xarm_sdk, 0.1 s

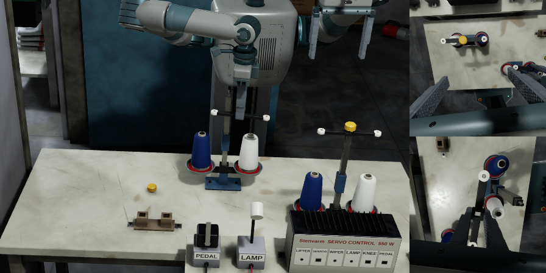R 570 -115 311, 1 0 -100, -97 24 -1, 25. L 657 123 538, 0 0 -100, 0 -100 0, 128. Base. Camera 2170 -398 1169, -86 10 -50, 9 100 4
right.set_servo_cartesian([570.3, -115.3, 311.4, -179.6, 0.2, -104.0])
right.set_gripper_position(167)
left.set_servo_cartesian([657.0, 122.7, 537.9, -179.9, 0.1, 0.0])
left.set_gripper_position(850)
base.move(0.0, 0.0, 0.0)

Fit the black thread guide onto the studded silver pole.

right.set_servo_cartesian([538.8, -127.7, 368.5, -179.9, -0.2, -100.5])
right.set_gripper_position(101)
left.set_servo_cartesian([657.2, 122.8, 537.7, -179.9, 0.1, 0.0])
